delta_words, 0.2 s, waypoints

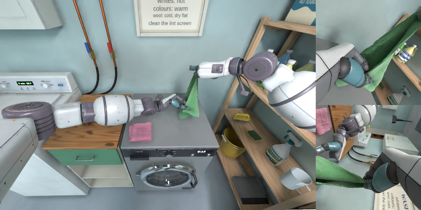R 200 270 577, -12 43 90, -99 -8 -9, 0, tips 20 47 154, 30 65 155, 6 67 153. L 180 487 561, 92 34 -21, -22 0 -97, 0, tips 20 -49 154, 31 -64 155, 5 -63 154. Base. Head 0 40. Camera 1517, 0 64 76, 100 0 0

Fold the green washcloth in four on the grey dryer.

R right 2 up 1 away 1 tipnear 1 cw 1t503517494i499487495m500500500 L left 1 up 1 away 1 tipaway 0t505470488i497522491m502509495
